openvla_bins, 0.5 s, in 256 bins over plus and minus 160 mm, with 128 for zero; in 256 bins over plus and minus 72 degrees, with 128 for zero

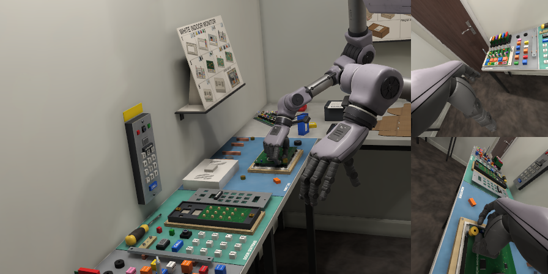R 278 96 1828, 11 95 30, -66 29 -69, 9, tips 15 30 108, 22 63 110, 5 43 75, -11 40 66, -27 38 59. L 251 103 986, 11 95 30, 93 -21 31, 96, tips 15 12 123, 26 -105 124, 5 -106 125, -16 -106 122, -40 -102 103. Base. Camera 706, -11 -95 -30

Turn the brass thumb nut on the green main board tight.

137 128 125 128 128 128 22 128 128 128 128 128 128 128 128 128 128 128 128 128 128 128 128 128 128 128 128 128 255 128 128 128 128 128 128 128 128 128 128 128 128 128 128 128 128 128 128
